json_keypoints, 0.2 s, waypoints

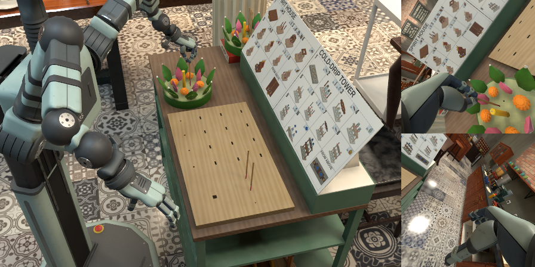R 443 -330 438, 0 0 -100, 100 0 0, 81, tips 13 -10 103, 18 89 104, 3 90 105, -11 90 102. L 262 619 174, 1 1 -100, -92 -39 -1, 0, tips 13 -33 104, 20 -41 105, 5 -46 105, -8 -34 54. Base. Camera 695 -876 1214, -19 71 -68, 97 24 -2
{"right": {"points": [443.6, -330.4, 558.4, 393.0, -330.4, 438.5, 493.6, -330.4, 438.3], "thumb": [12.5, -10.3, 103.3], "index": [17.8, 89.0, 104.3], "middle": [3.3, 89.6, 105.3], "ring": [-10.5, 89.9, 102.2]}, "left": {"points": [260.5, 617.8, 293.5, 252.7, 615.3, 173.4, 271.1, 623.0, 173.7], "thumb": [12.7, -33.3, 104.3], "index": [20.2, -41.4, 105.0], "middle": [5.5, -46.0, 104.7], "ring": [-8.3, -33.7, 53.6]}, "base": [0.0, 0.0, 0.000]}

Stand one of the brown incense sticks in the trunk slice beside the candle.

{"right": {"points": [443.6, -330.2, 558.4, 393.0, -330.2, 438.5, 493.6, -330.2, 438.3]}, "left": {"points": [260.2, 618.3, 293.5, 252.0, 615.6, 173.3, 271.2, 623.7, 173.6], "thumb": [12.7, -31.3, 104.2], "index": [20.2, -43.4, 105.0], "middle": [5.5, -48.0, 104.7], "ring": [-8.3, -33.7, 54.0]}, "base": [0.0, -0.1, 0.000]}
